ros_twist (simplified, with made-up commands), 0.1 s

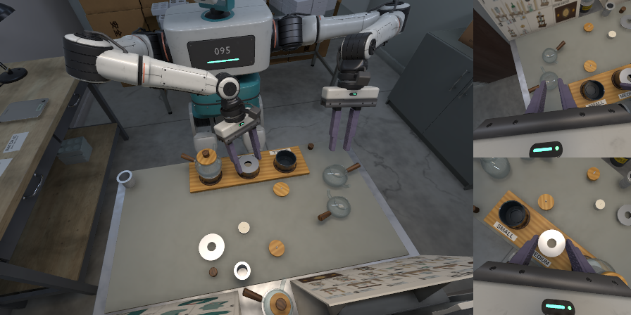R 398 39 71, 29 18 -94, 52 -85 0, 72. L 440 302 149, 46 -7 -88, -15 -99 0, 30. Base. Camera 815 -30 648, -61 5 -79, 13 99 -4

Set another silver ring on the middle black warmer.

right_twist: {linear: {x: 0.000, y: 0.000, z: 0.000}, angular: {x: 0.00, y: 0.00, z: 0.00}}
right_gripper: {position: 0.087}
left_twist: {linear: {x: 0.000, y: 0.000, z: 0.000}, angular: {x: 0.00, y: 0.00, z: 0.00}}
left_gripper: {position: 0.030}
cmd_vel: {linear: {x: 0.000, y: 0.000}, angular: {z: 0.00}}
